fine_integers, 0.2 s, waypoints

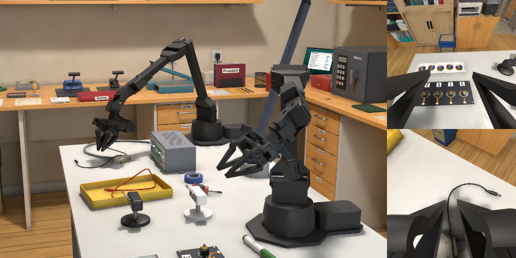R 509 -198 64, 40 35 -85, 67 -74 1, 17. L 269 620 225, 82 5 -57, 2 -100 -7, 66. Camera 574 1734 600, -20 -95 -24, -98 20 0
50867,-19779,6389,-26516,-10305,-7653,1701,26894,62020,22474,-27222,295,-14189,6600

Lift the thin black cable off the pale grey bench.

51324,-19347,5070,-26603,-10127,-7610,2001,26906,62038,22478,-27217,301,-14170,6600
